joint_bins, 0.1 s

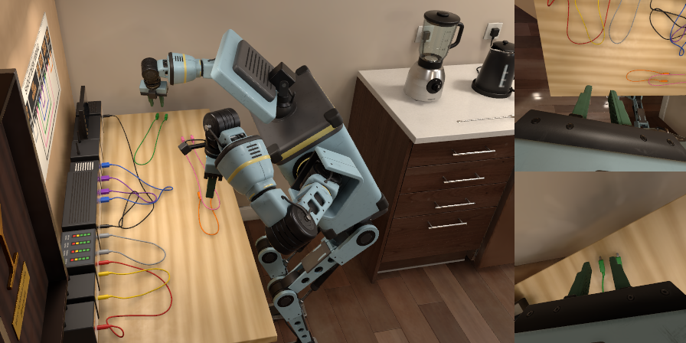R joints 118 70 -84 70 69 -97 103, 505 -655 72, -9 -32 -94, -97 26 1, 34. L joints 147 58 -71 113 115 -115 50, 410 287 320, 13 -3 -99, -22 -98 0, 31. Torso joints 333. Base. Camera 566 1364 1184, -20 -78 -59, -97 22 5

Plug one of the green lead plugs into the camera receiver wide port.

127 127 128 126 129 129 128 78 128 128 128 128 128 128 128 72 128 128 128 128
